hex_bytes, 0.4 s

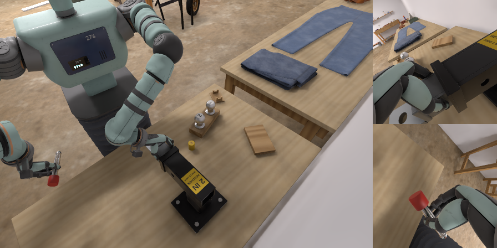R -423 534 278, 41 83 37, -84 50 -20, 10, tips 13 27 104, 18 49 105, 4 49 104. L -104 630 375, 23 94 -26, -73 -1 -68, 44, tips 11 -14 104, 17 -71 108, 3 -71 106. Base. Camera 765, -3 77 64, 100 4 0

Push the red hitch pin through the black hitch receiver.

800800800800800800FFF8008008008008008008008008008017F77FF8008008006537E88D58238017748077FB77A810800800800
